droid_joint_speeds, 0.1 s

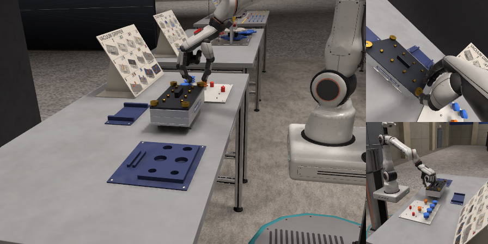R joints 23 -10 121 17 47 -63, 529 -108 119, 0 -1 -100, 99 16 -1, 33, tips 22 38 176, 33 92 177, 9 92 178, -14 57 93, -30 56 84. Torso joints 374. Base. Camera 251 1203 468, 23 -90 -37, -97 -23 -4

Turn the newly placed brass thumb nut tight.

[0.23, 0.31, -0.31, 0.23, 0.88, -1.71, 0.83, 0.000, 0.000, 0.000, 0.000, 0.000, 0.000, 0.000, 0.000, 0.000, 0.000, 0.000, 0.000, 0.000, 0.000, 0.000, 0.000, 0.000, 0.000, 0.00]
